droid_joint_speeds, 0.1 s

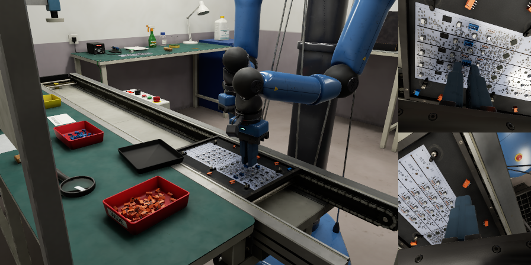R joints -26 -8 118 2 -109 -37, 347 -75 842, 1 4 -100, -90 44 1, 0. L joints -25 12 90 3 -108 -160, 443 38 815, -12 1 -99, -10 -100 0, 11. Torso joints 692. Base. Camera 1154 443 1215, -72 -59 -37, -64 77 0

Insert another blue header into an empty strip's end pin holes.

[-0.05, 0.02, -0.02, -0.08, -0.06, -0.36, 1.00, -0.01, 0.00, -0.08, -0.02, 0.06, -0.10, 1.00, 0.000, 0.000, 0.000, 0.00]
